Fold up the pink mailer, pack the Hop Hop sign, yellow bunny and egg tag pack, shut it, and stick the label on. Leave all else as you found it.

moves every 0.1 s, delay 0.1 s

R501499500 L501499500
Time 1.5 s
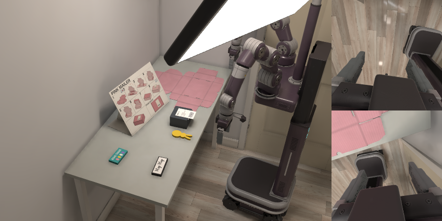C538 R620831814501600500547500588094e644712792 L575820610501600501548499588094e604704636

B503497501
B512489505
B523479511
B533471515
B540465517
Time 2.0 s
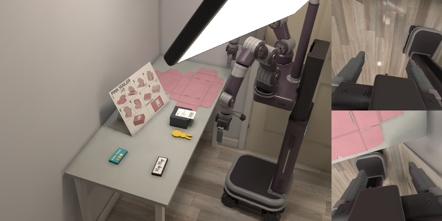C538 R614830823500600500545500589094e638712802 L574820618501600501545499589094e602704645

B542463518
B539465517
B533471514
B524479510
B513488506
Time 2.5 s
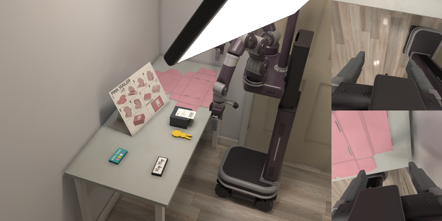C538 R597831845501600499540500592094e623711824 L569819638501600500540499592094e596704665

R502498497
hold
hold
hold
hold
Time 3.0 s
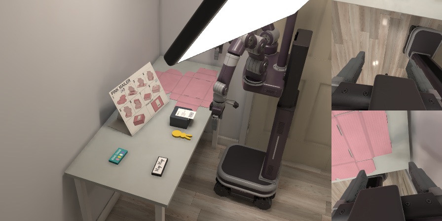C538 R597830844501600500539500592094e622712825 L570820637501600501540499592094e595704666

hold
hold
hold
R494502501501499500466 L492504519500500500466
R485506502501499500460 L481509539499501501460
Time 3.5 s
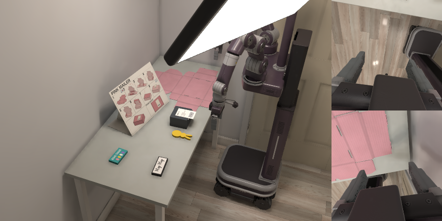C538 R596831845501600500539499592076e621712825 L568820640501600501540499592089e594704667

R481508504501499499460 L477510548498501501460
R481507504501499499460 L477509548499501501460
R482507503502499500464 L478510548499501501460
R483506502502499501500 L479511547499501501481
R484506502501498500500 L479510547500501501500
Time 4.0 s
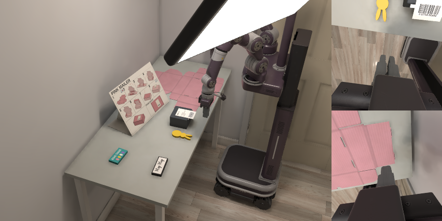C538 R586835847502600503537497593000e616717825 L557826663501600497541503591000e585705678

R483506503501498500500 L478510547500501502500
R482506503502499500500 L478510548
R482506502502499500500 L478510548500501501500
R483507502502499500500 L478510547500501501500
R483507502501499500500 L478510547500501502500
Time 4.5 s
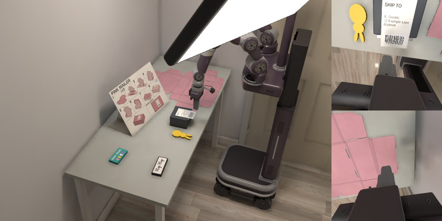C538 R576839848503600505535494594000e609724824 L545832688500600494543505590000e575710694

R483506502501498500500 L478510547500501502500
R483506503502499500500 L479510548500501501500
R482506503502499500500 L479510547499501501500
R482507502 L478510547
R482507502502499500500 L478510547500501501500
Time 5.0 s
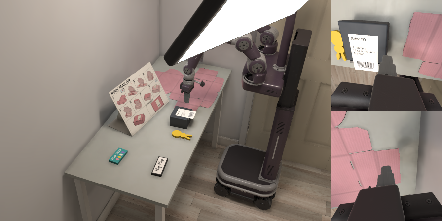C538 R565843850504600508533491594000e603733823 L531839716498600491544509589000e567720715

R483507502502498500500 L478510547500501501500
R484508502 L478510547500501502500
R485510502501499500500 L478510547499501502500
R488513502502499500500 L478510547
R491515501 L479513544500501501500
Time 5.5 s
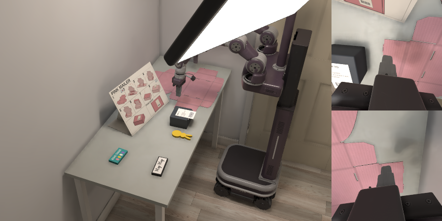C538 R556849851505599511530488595000e598743823 L519845741496599489545511588000e563734731

R496517500 L483525534500501501500
R499519499 L489535523500501501500
R501523499 L495535512
R501525499 L499530503
R501519500 L500520500
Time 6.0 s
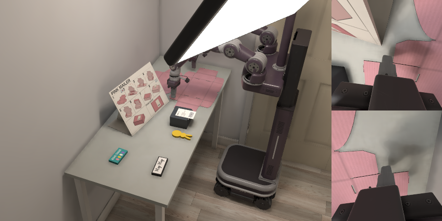C538 R555861851505599511530488595000e596754823 L514861753496599488546512588000e560753738

R501511500 L500512499
R501506500 L500507499
R501505499 L501505499
hold
hold
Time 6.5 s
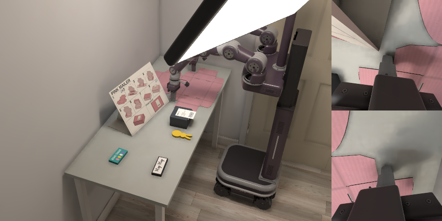C538 R555865851505599511530488595000e596758823 L514866752496599489546512588000e559757738

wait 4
L501498499
hold
hold
hold
R501502499 L501502500
R501504499 L501503500
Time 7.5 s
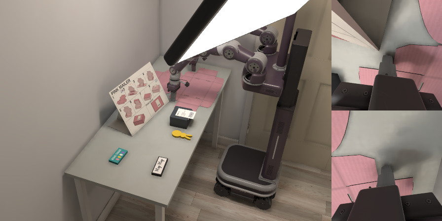C538 R555865851505599511530488595000e596758823 L514865752495599489546512588000e559757738

L501502500
hold
hold
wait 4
R500502498 L501500501
R499500496 L502499502
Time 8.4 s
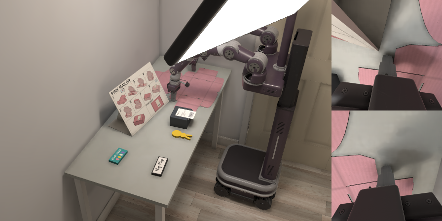C538 R555865851505599511530488594000e596759823 L514866752495599489546512588000e559758738

R498500494 L503499503
R498500493 L503499503
R498500493 L503499503
R498500494500499501500 L502499502501500501500
R499499496503498507500 L501498501503501507500
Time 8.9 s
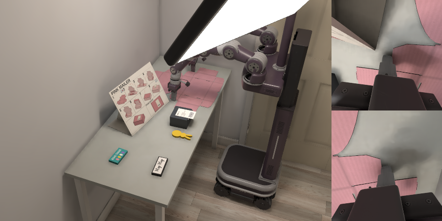C538 R553865849504599512530487595000e595758822 L515866754495599489546512588000e560757739

R499498497505498514500 L501497501505502514500
R500497498506498517500 L501497501507502517500
R500496497505499517500 L502495502508501516500
R500495495500505512500 L503494503509495509500
R501493494494511508500 L504493503510489502500
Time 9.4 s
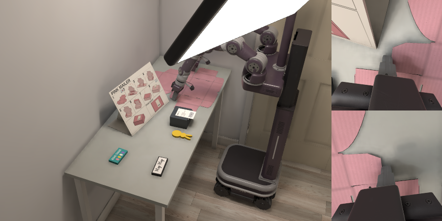C538 R553864849480596521532486594000e598751820 L515865754471596498543514589000e564750738

R501493493491508505500 L504493504510492498500e505498490
R501494494491503504500e496492506 L503494504510497496500e504499488
R501494496491501503500 L503494504510500496500
R499490494490499504500 L504490506510501497500
R496485489490497505500 L505485510510502497500
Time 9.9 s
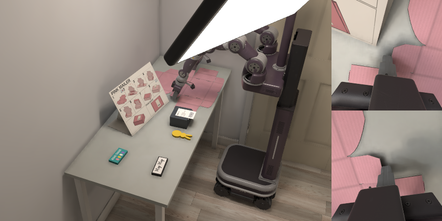C538 R553860847473596507542505591000e601745825 L516860755476596514535495594000e565746731

R494483483488497506500e506491504 L507483515512503495500
R492484477485497506500 L510484521515503494500
R490489471484498505500 L512489527515502493500
R487490471485499504500 L511491530514501493500
R488492470488499502500 L512492530510502493500
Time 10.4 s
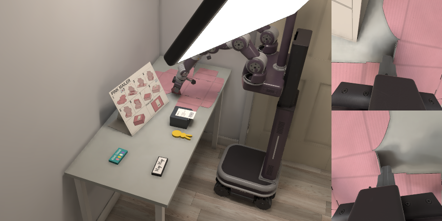C538 R548853835465592483537531588000e603742826 L520853767487592537536469588000e569746728

R489495469492498499500 L514495530505502493500
R490502470495498498500 L513502528502502495500
R490509472496499499500 L512509527502501497500
R491515477497500500500 L510514522503500498500
R494517483498500501500 L508517516503500499500
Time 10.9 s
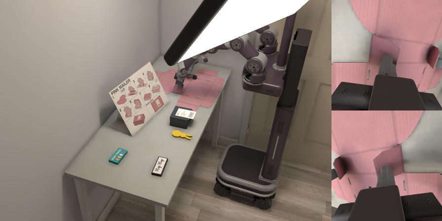C538 R541856821467591473536538585000e598747820 L526856782496590542535462585000e570751735

R497517488498500501500 L505517511
R498516492498500501500 L504516507502500500500
R499510496 L502510503
hold
R502486502501499499500 L499485497498501499500
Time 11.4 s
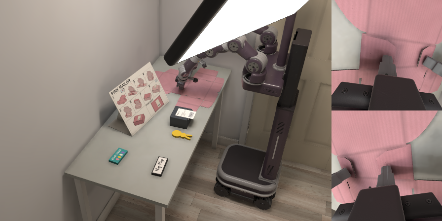C538 R540862817466589471535541584000e597753818 L528862785496589545535459584000e570758737

R504464506502498495500 L498463493495501498500
R512455510505498492500 L502455484491501498500
R526460512508498490500 L510460473487502498500
R540474514510499489500 L519475462485502499500
R550490515512499488500 L526491454483501499500
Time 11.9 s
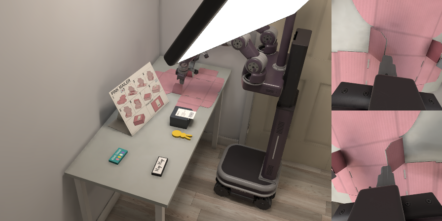C538 R550844822480596480537526589000e601733817 L531845774499596529537474589000e572737735

R555499514513499487500 L530499451482501499500
R557501514513499487500 L531501450482501500500
R557503512511500489500 L532503451484500500500
R557505510510502491500 L534506453486498501500
R556508508509503493500 L535509455489497502500
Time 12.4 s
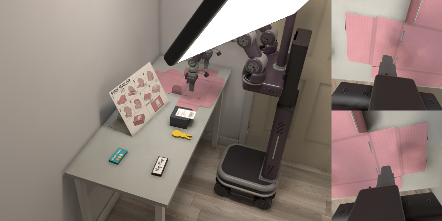C538 R580846829499600501540500592000e606724817 L548846749499600500536500593000e578727732

R555510506508504495500 L535510457491496502500
R548518503507504497500 L532518463493495502500
R538528502505504498500 L526528471495496502500
R524532502503503499500 L516532482496498501500
R510530501 L506530493
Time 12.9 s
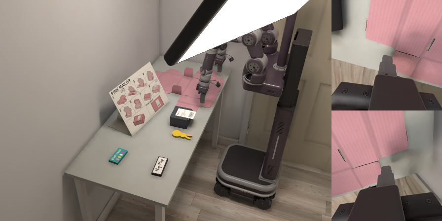C538 R602858831504599510546489588000e614733817 L562858732496599489530512595000e582734728

R502522500 L502523498
R501513499 L501514499
R501507499 L501507499
R501505499 L501504499
L501503500
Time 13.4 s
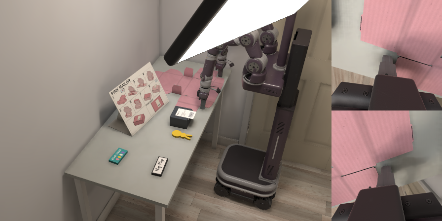C538 R603865831504599511546488588000e614740817 L562865731495599489530512595000e581741729

hold
R501504500
hold
hold
R501502499 L502502501
R501500497 L503500502
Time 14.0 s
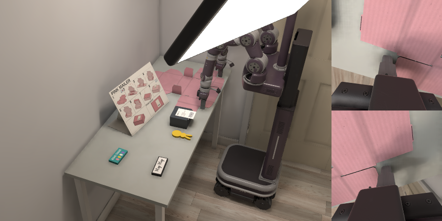C538 R603865831504599511546488588000e614740817 L562865731496599488530512595000e581741729

R500500495 L505499503
R500500493 L506499504
R501500491500500500500 L506499504
R501500491 L505499504
R501499494498501496500 L503499503499499496500
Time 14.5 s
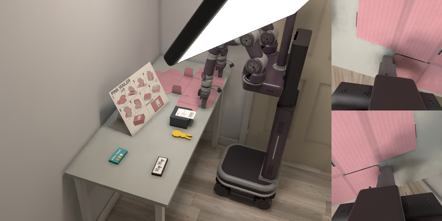C538 R602865829505599511546488588000e614740814 L564865733496599488530513595000e583741730

R500498497494501491500 L501498502496498490500
R499499499492502487500 L500498501494498486500
R500499499490502485500 L501497502493498483500
R500497497489499487500 L502495502496501485500
R500495496490492495500 L503494503502508490500
